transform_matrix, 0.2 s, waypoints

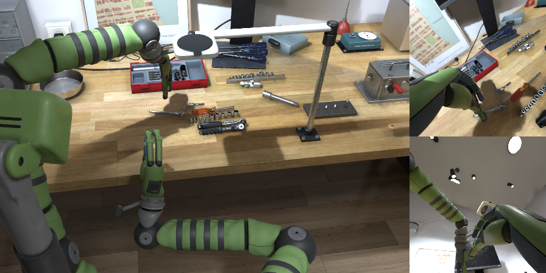R 422 254 904, 68 67 30, 2 -43 90, 24, tips 15 21 147, 23 61 144, 6 61 144. L 624 371 896, -4 -12 -99, -81 -58 11, 26, tips 14 -21 147, 23 -61 144, 6 -62 144. Camera -140 -351 1628, 60 45 -66, 60 -80 0
right matrix: -0.735 0.024 0.677 0.422 0.602 -0.434 0.670 0.254 0.311 0.900 0.305 0.904; gripper: 0.024; thumb: 0.015 0.021 0.147; index: 0.023 0.061 0.144; middle: 0.006 0.061 0.144
left matrix: 0.585 -0.810 -0.045 0.624 -0.808 -0.577 -0.121 0.371 0.072 0.107 -0.992 0.896; gripper: 0.026; thumb: 0.014 -0.021 0.147; index: 0.023 -0.061 0.144; middle: 0.006 -0.062 0.144

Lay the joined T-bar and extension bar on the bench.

done
